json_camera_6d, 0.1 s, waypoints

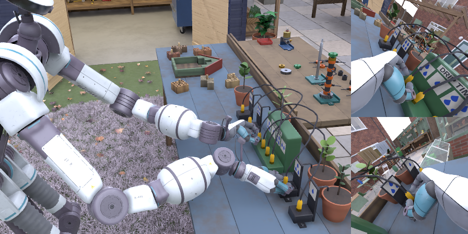R 408 242 1406, 85 20 49, 36 45 -82, 14, tips 24 34 133, 26 83 135, 9 54 92. L 372 91 1681, 90 44 3, -20 47 -86, 14, tips 24 -34 133, 26 -82 135, 9 -54 92. Base. Camera 954, -4 -88 -48
{"right": {"position": [0.408, 0.242, 1.406], "rotation": [0.385, -0.870, -0.309, 0.361, 0.450, -0.817], "gripper": 0.014, "thumb": [0.024, 0.034, 0.133], "index": [0.026, 0.083, 0.135], "middle": [0.009, 0.054, 0.092]}, "left": {"position": [0.372, 0.091, 1.681], "rotation": [0.388, -0.770, -0.507, -0.200, 0.466, -0.862], "gripper": 0.014, "thumb": [0.024, -0.034, 0.133], "index": [0.026, -0.082, 0.135], "middle": [0.009, -0.054, 0.092]}, "base": [0.000, 0.000, 0.000]}

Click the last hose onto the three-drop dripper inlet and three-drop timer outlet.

{"right": {"position": [0.402, 0.244, 1.405], "rotation": [0.390, -0.870, -0.302, 0.361, 0.446, -0.819], "gripper": 0.014, "thumb": [0.024, 0.034, 0.133], "index": [0.026, 0.083, 0.135], "middle": [0.009, 0.054, 0.092]}, "left": {"position": [0.366, 0.090, 1.683], "rotation": [0.383, -0.774, -0.504, -0.200, 0.463, -0.864], "gripper": 0.014, "thumb": [0.025, -0.034, 0.133], "index": [0.026, -0.083, 0.135], "middle": [0.009, -0.054, 0.093]}, "base": [0.000, 0.000, 0.000]}
